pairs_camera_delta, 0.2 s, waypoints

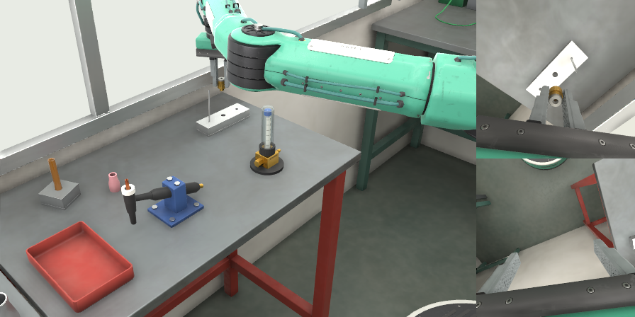R 352 -394 1283, 2 83 55, -84 31 -44, 110. L -43 -197 1333, 2 83 56, -97 -12 20, 20. Camera 698, -2 -83 -55

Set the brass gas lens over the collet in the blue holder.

R: position x=+0 y=+0 z=+1 rotation rx=+0.0 ry=-0.1 rz=+0.1 | L: position x=-3 y=-50 z=-40 rotation rx=-0.5 ry=-12.7 rz=-9.0 grip=-6
